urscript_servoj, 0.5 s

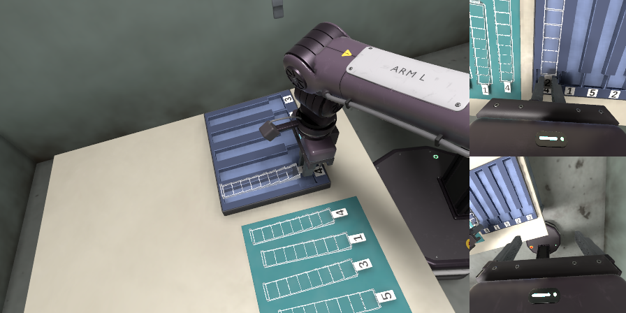R joints 124 23 -118 94 -75 30 157, 509 -110 253, 0 0 -100, 0 -100 0, 110. L joints 78 47 -92 101 -77 -18 154, 486 208 55, 14 3 -99, 20 -98 0, 14. Torso joints 782. Camera 521 581 636, 16 -58 -80, -98 -1 -20
servoj([2.1693, 0.4049, -2.0629, 1.6356, -1.3020, 0.5249, 2.7372]) # right
rq_move(0) # right
servoj([1.3563, 0.8248, -1.6032, 1.7662, -1.3479, -0.3104, 2.6851]) # left
rq_move(223) # left
set_torso([0.782])

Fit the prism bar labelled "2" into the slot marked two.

servoj([2.1666, 0.4050, -2.0636, 1.6359, -1.2998, 0.5223, 2.7381]) # right
servoj([1.4826, 0.8287, -1.6872, 1.8073, -1.3531, -0.2339, 2.7352]) # left
rq_move(255) # left
set_torso([0.784])
